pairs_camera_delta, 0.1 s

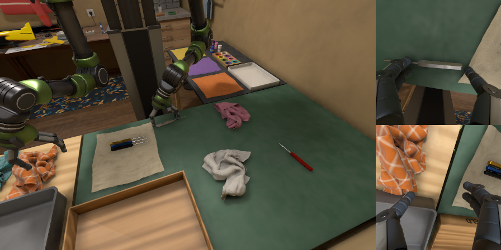R -492 109 586, 10 67 73, 77 -52 37, 95, tips 0 -56 146, 12 55 147, -12 55 146. L -114 -25 850, 4 71 70, -90 34 -29, 104, tips 0 61 146, 12 -60 147, -12 -60 147. Base. Camera 600, -4 -71 -70

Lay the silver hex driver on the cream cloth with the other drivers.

R: position x=+0 y=+0 z=+0 grip=-1 thumb thumb_x=+0 thumb_y=+0 thumb_z=+0 index index_x=+0 index_y=+0 index_z=+0 middle middle_x=+0 middle_y=+0 middle_z=+0 | L: position x=+0 y=+6 z=+5 grip=+1 thumb thumb_x=+0 thumb_y=+0 thumb_z=+0 index index_x=+0 index_y=+0 index_z=+0 middle middle_x=+0 middle_y=+0 middle_z=+0
